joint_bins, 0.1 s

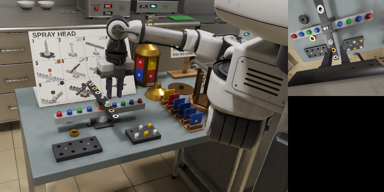R joints 68 94 -81 114 -82 96 69, 677 -80 153, 0 0 -100, -38 -93 -1, 25. Torso joints 640. Base. Camera 76 507 590, 56 -69 -46, -75 -66 9

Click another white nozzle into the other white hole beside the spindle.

140 125 127 137 126 127 124 57 128 128 128 128
